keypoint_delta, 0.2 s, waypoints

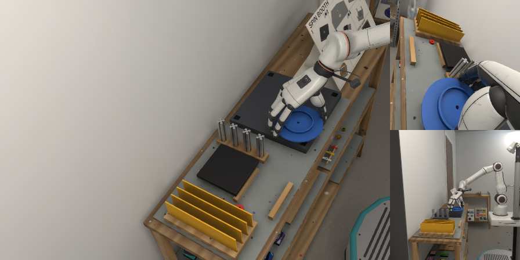R 192 1064 937, -1 100 -5, -96 -2 -27, 136, tips 22 -17 174, 30 157 173, 6 154 176, -18 150 172, -39 141 149. Base. Camera 1159, -11 74 67, 99 15 0

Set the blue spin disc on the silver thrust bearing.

R491498547506499482498502520t496515502i498482505m501489502r501495501l499505497 B500500500
